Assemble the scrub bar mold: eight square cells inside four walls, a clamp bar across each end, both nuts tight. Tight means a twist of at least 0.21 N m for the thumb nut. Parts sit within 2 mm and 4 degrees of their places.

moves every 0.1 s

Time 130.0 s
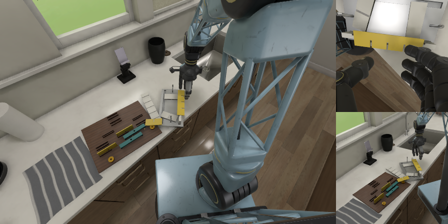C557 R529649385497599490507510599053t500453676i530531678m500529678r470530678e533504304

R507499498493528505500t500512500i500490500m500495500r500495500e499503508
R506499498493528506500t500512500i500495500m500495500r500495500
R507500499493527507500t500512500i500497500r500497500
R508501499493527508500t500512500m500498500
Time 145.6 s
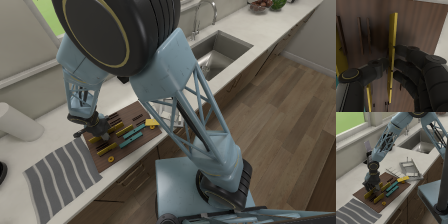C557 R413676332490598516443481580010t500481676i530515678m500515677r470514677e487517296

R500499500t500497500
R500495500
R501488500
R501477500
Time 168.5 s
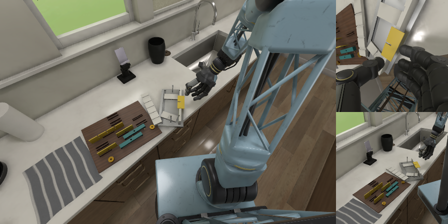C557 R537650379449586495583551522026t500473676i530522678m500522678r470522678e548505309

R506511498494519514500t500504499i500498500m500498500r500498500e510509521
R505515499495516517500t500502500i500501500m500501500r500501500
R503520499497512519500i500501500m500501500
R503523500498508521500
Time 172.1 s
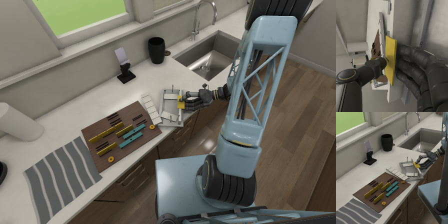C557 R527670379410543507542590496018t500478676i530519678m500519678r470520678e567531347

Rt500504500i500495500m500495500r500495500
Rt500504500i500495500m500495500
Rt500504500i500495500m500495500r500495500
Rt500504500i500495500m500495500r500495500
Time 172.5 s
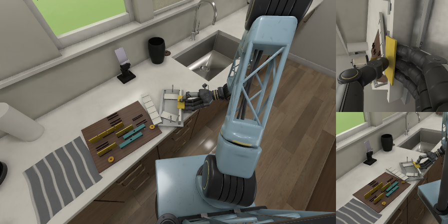C557 R527670379410543507542590496009t500482676i530514678m500514678r470516678e567531347

Rt500504500i500495500m500495500r500495500
Rt500504500i500495500m500495500r500495500
Rt500499500i500495500m500495500r500495500
Rt500501500i500499500m500499500r500499500
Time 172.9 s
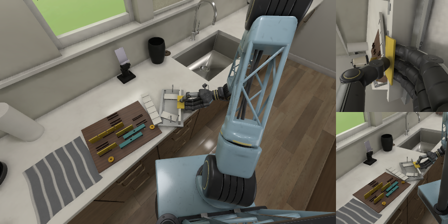C557 R527670379410543507542590496003t500484676i530510679m500510679r470510678e567531347

Rt500510495i500495497m500495497r500496498
Rt500522490i500491495m500491495r500492496
Rt500529484i500486493m500486493r500487493
Rt500528485
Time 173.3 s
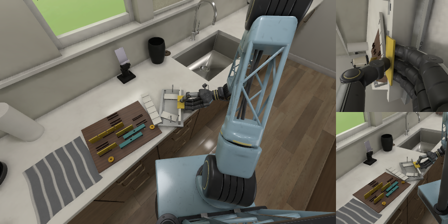C557 R527670379410542507542591496000t500486675i530508678m500508677r470508677e567531347

Ri500486494
Rt500526486
R500500500500500499500r500488495
hold
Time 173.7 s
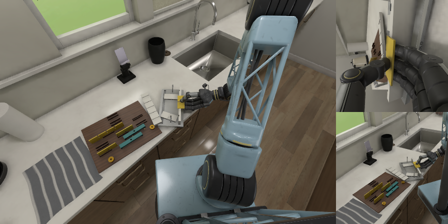C557 R527670379410543508543590496000t500486675i530508677m500508677r470508677e567531347

hold
R500498500
R501494500
R503483500
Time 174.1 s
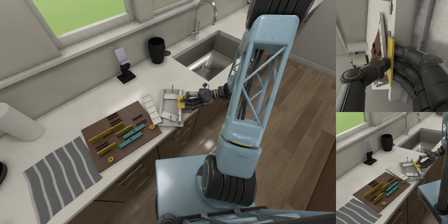C557 R528669379410543507543590496000t500486675i530508677m500508677r470508677e567530345

R504473500e492481479
R502468500501498496500
R498469500502497492500
R495471501503496488500
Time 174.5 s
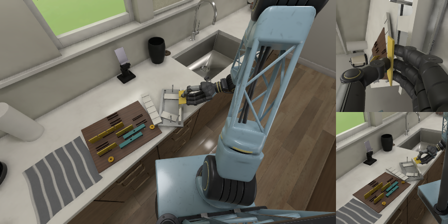C557 R528656379413550506550587499000t500486675i530508677m500508677r470508677e562520334

R494474501503496486500
R491479502504495483500
R488484502504494481500
R486488502504494479500
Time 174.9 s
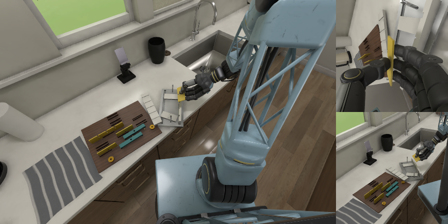C557 R525649380427569503569572507000t500486675i530507677m500508677r470508677e552509317

R485491502505494478500
R484492502505494477500
R484492502505493477500
R484493502505493477500
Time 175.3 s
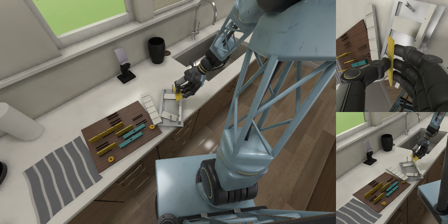C557 R519646381452588503587547518000t500486675i530507677m500508677r470508677e544502301

R484493502505493477500
R484493502505494477500
R484493501505494477500
R484494501505494477500
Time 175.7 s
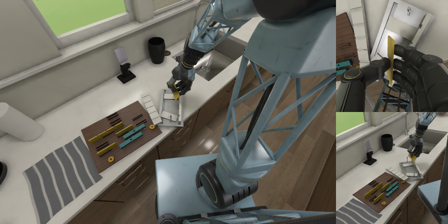C557 R514644382482598506594516529000t500486675i530507677m500508677r470508677e539500292

R483494501505493477500
R483495502505493477500
R484496501505493477500
R484496500505492478500
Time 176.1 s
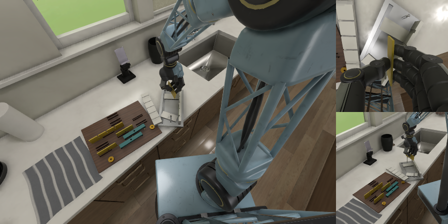C557 R508641383511599513591484538000t500486675i530507677m500508677r470508677e532500290

R484497498505491481500
R483499497504489484500
R482500496502486487500
R481500493501484490500
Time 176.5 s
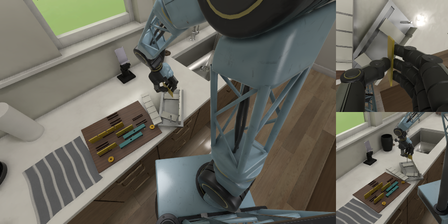C557 R501640382529594521578465552000t500486675i530507677m500508677r470508677e524501290

R480501491500482493500
R479502490499480496500
R478503490498478499500
R477503489497477501500
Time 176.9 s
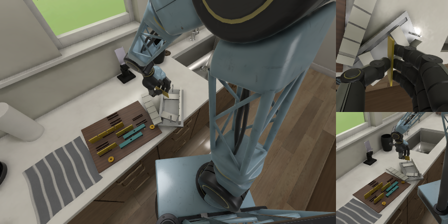C557 R492641379526593527558462572000t500486675i530507677m500508677r470508677e523501288

R478503488497476501500
R478503488497476502500
R478504489496476502500
R478503488496476502500
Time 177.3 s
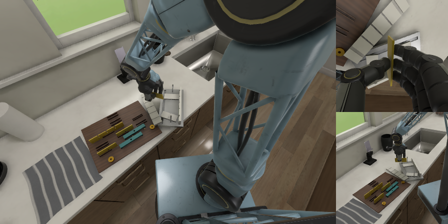C557 R482643374515594530531467589000t500486675i530507677m500508677r470508677e525500286

R478503489496476501500
R477503489497477501500
R477503489497477502500
R477504489496476502500
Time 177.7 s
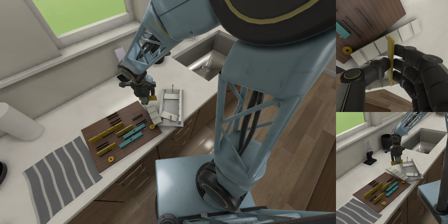C557 R473644370504596529500471596000t500486675i530507677m500508677r470508677e526500285

R478503489496476502500
R477504490496476502500
R478504490496477502500
R479507490497478501500
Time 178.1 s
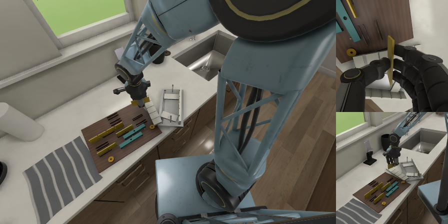C557 R463646366493597523469476592000t500486675i530507677m500508677r470508677e527500287

R481511491497480501500
R484518492497483501500
R486523494497486502500
R489529496498488501500
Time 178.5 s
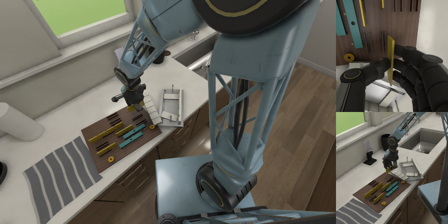C557 R456654362487598517449479583000t500486675i530507677m500508677r470508677e524502293

R491531497499491501500
R495533498499495501500
R499532498
R501523499
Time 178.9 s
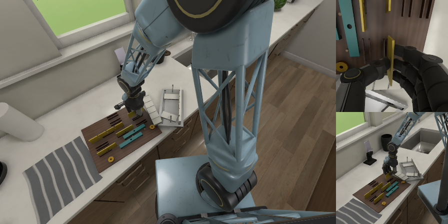C557 R454667361486598515444480580000t500486675i530507677m500508677r470508677e517507303

R501513499
R500504500
hold
hold
hold
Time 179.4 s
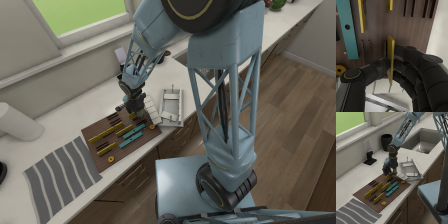C557 R455669362486598515444479580000t500486675i530507677m500508677r470508677e516508305

R500502499
R500505499501501499500
R500507499
R499506498501501500500
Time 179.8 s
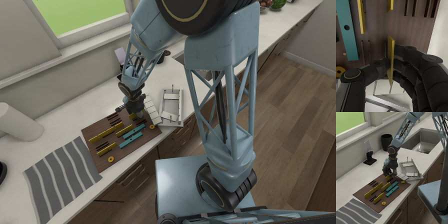C557 R454670361486598516444479580000t500486675i530507677m500508677r470508677e514509305

R500504499
hold
hold
hold
R500500500
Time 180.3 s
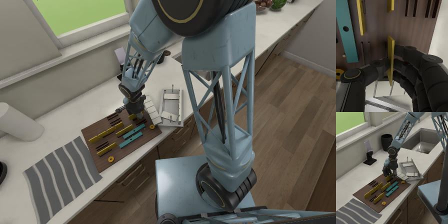C557 R454672361486598517445478580000t500486675i530507677m500508677r470508677e513509305

R500501500
R500503500
R501505500
R500506500
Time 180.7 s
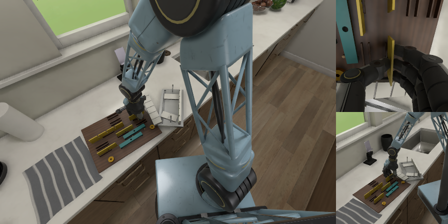C557 R454673361486598517445479581000t500486675i530507677m500508677r470508677e512509306

R500506500
R500505500
R501506500
R500506500
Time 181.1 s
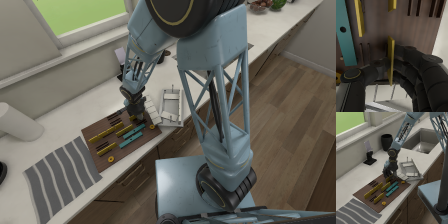C557 R454675361486598517445478581000t500487675i530507677m500508677r470508677e510510307

R500506500
R500500500
hold
hold
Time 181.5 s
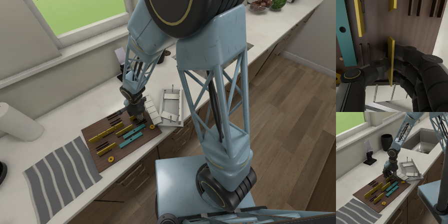C557 R454675361486598517445479581000t500487675i530508677m500508677r470508677e510511307

hold
R500500500
hold
Rt500520490i500490495m500491496r500491496
Rt500507497i500496499m500497499r500497499
Rt500499500i500501500m500501500r500501500
hold
Rt500499500i500501500m500501500r500501500
Rr500501500
Rt500497500i500503500m500503500r500503500
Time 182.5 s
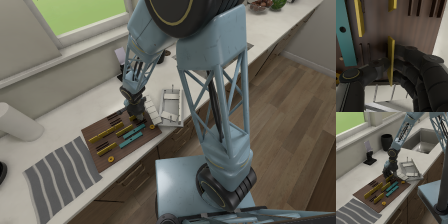C557 R454675361486598517445478581002t500484675i530510678m500510678r470510677e510511307

Rt500493500i500509500m500509500r500507500
Rt500492500i500510500r500507500
Rt500495500i500507500
Rt500499501r500503501
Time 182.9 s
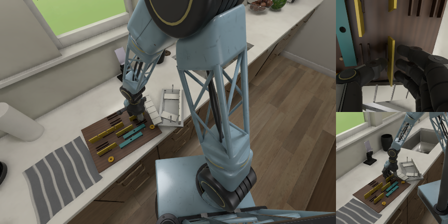C557 R454675361486598517445478581017t500478675i530518678m500518678r470517677e510511307

R500496500r500502501
R500489500
R500478500
R501467500
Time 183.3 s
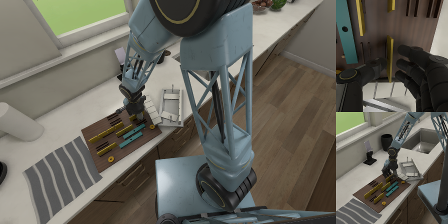C557 R454671361486598517445478580017t500478676i530519678m500519678r470518678e513509305

R500466500
R500474500
R500486500
hold
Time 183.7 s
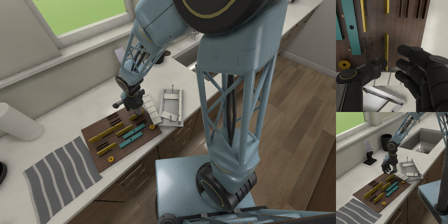C557 R454661361486598517445478580017t500478676i530519678m500519678r470519678e519505299

hold
hold
hold
Rt500496502i500507503m500505502r500508502
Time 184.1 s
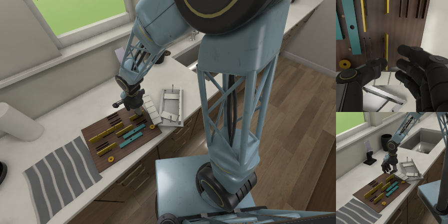C557 R454660361486598517445478581017t500478676i530519678m500519678r470519678e519505299

Rt500479506i500530506m500523506r500529506
Rt500456507i500562502m500548506r500562502
Rt500439500i500589483m500560500r500589483
Rt500444494i500576475m500551494r500577475
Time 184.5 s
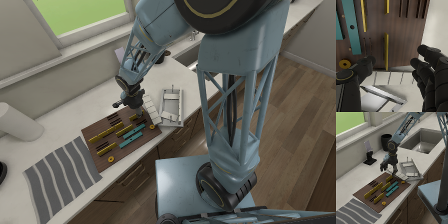C557 R454660361486598517445478581093t500444684i530575682m500560685r470575683e519505299

Rt500464492
Rt500483495i500521485r500520486
Rt500493497r500508493
Rm500501500
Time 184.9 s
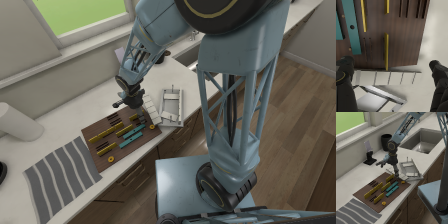C557 R454660361486598517445478581152t500409677i530623658m500590678r470623659e519505299

R500499500500500499500t500502499m500496500r500502498
R501498500499498499500t500506499m500492500
R504494500497494497500t500509500m500490500
R509490501495489495500t500510500m500490500
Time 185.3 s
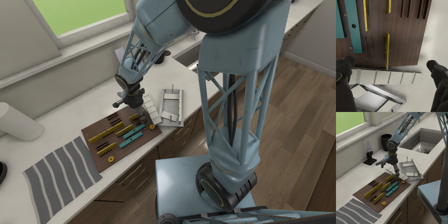C557 R455660361488598514442481579145t500414676i530625657m500582678r470625657e520505299

R513486501494483493500t500510500m500490500
R517486501494478492500t500508500m500489500
R520487501495475493500t500507500m500489500
R521489501496474494500t500506500m500489500
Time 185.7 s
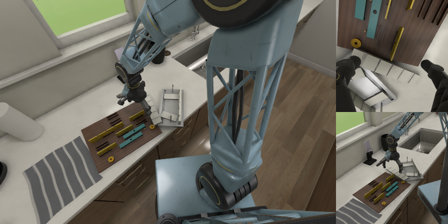C557 R461654361495600504420493560122t500425676i530625657m500569678r470625657e525504300

R521491500497473495500t500506500m500489500
R521494500498472496500t500507499m500489499
R522496500499472497500t500508499m500489499
R523498500499471498500t500508499m500489500
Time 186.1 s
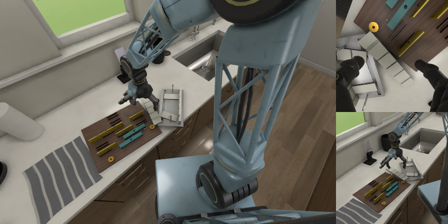C557 R470651361499600500403499525101t500432676i530625657m500556678r470625657e530503300

R524500500500471499500t500509500m500489498
R523501500500471500500t500509500m500488493
R523502499500472500500t500510500m500488487
R523503499500471500500t500510500m500489485
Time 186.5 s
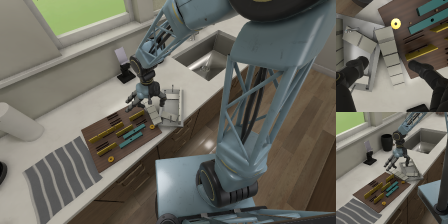C557 R480652360500600500401500484076t500441676i530625657m500541671r470625657e534502298

R523504500500471499500t500509500m500496493
R523504500500471499500t500509496m500497494
R522505500500471499500t500510491
R523506500500471499500t500511486
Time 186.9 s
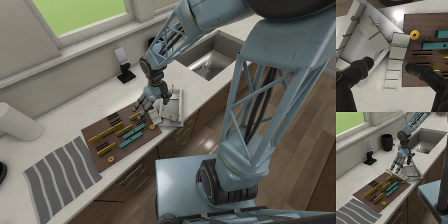C557 R489653360500600500416500445058t500453673i530625657m500535661r470625657e538501296

R522507500500472499500t500511486
R521509500500474500500t500510496i500498502m500493498r500497503
R519513499500477500500t500498501i500500499m500501500r500501500
R517517500500480500500t500499499
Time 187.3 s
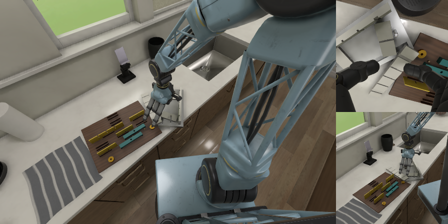C557 R497657360501600500442500418044t500464663i530624658m500531659r470624658e542501297

R514520500500482499500t500500498i500500499m500499500r500500499
R512523500500485499500t500501496i500505496m500502500
R508525500500490500500i500505496r500502498
R504527500t500500498r500503497
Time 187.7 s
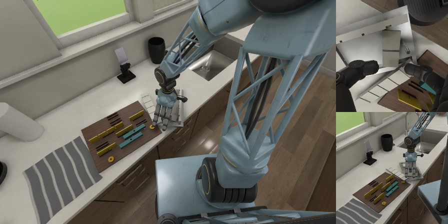C557 R502666360501600500461500408047t500463659i530622659m500534660r470620661e543504305

R501522500500499500500r500503497
R500513500r500505496
R500505500501500500500
Rr500505496
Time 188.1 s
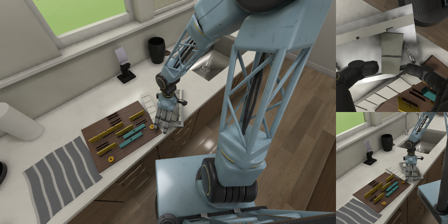C557 R502673360501600500462500407048t500463658i530625657m500535660r470622659e542506311

Rr500503497
hold
hold
R501505500
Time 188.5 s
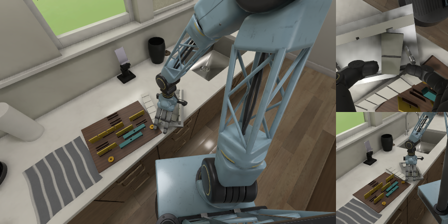C557 R502673360501600500462500407048t500463658i530625657m500535660r470625657e542506311

R501511500
R502515500500500501500
R502513500
R502508500
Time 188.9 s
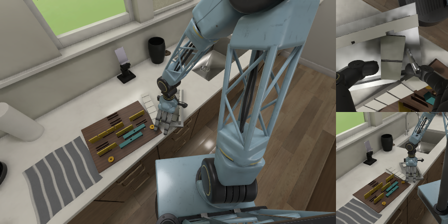C557 R503678360500600500462500407048t500463658i530625657m500535660r470625657e541508316

R500503500
hold
hold
hold
R500501500
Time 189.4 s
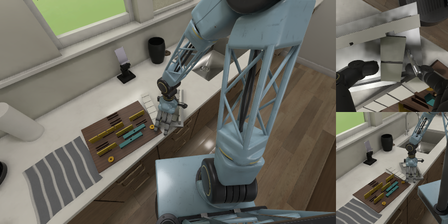C557 R503678360500600500462500407048t500463658i530625657m500535660r470625657e541509316

R501503500
R501505500
R500506500
R499506500
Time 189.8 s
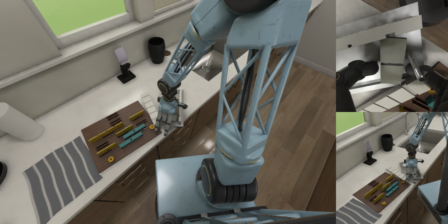C557 R503680360500600500462500407048t500463658i530625657m500535660r470625657e540509318

R500506500
R500506500
hold
R500500500m500500501
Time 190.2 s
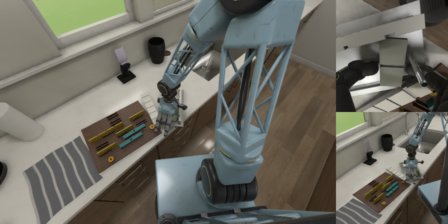C557 R503682360500600500462500407048t500463657i530625657m500535659r470625657e539510320

hold
hold
Rm500500501
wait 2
Rt500502500m500498501
R500500500t500505500m500494501
Rt500508500m500491500
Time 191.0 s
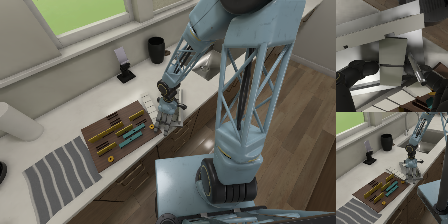C557 R503682360500600500462500407043t500466658i530625657m500532660r470625657e539510320

Rt500506500m500493500
Rt500501499i500498501m500496499r500498502
Rt500502498i500494505m500494497r500493506
Ri500493506
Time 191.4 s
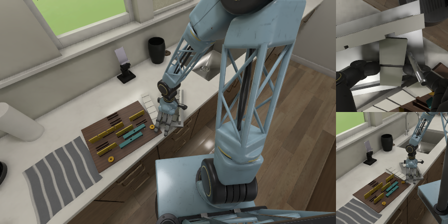C557 R503682360500600500462500407040t500467658i530622659m500530660r470621660e539510319

Rt500504499i500492506m500493498r500492506
Ri500492506r500492506
Ri500492506r500492506
Ri500492505r500492505
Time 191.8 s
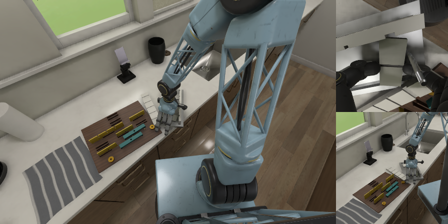C557 R503682360500600500462500407040t500467658i530612667m500530660r470612667e539510319

Ri500492505r500492505
R500499500i500492505r500492505
R500496500i500492505r500492505
R501494500i500492505r500492505
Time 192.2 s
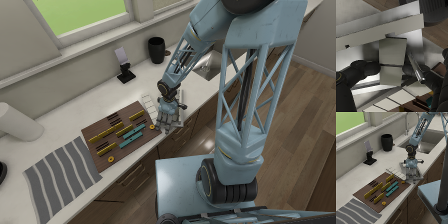C557 R503681360500600500462500407038t500467658i530603673m500529660r470603672e540510319

R501493500i500493504r500493504
R500493500t500505498m500494498
R499491500
R500493500
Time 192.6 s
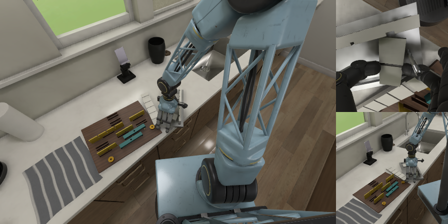C557 R503678360500600500462500407038t500467658i530598676m500528660r470598675e541508316

hold
hold
hold
R500499499
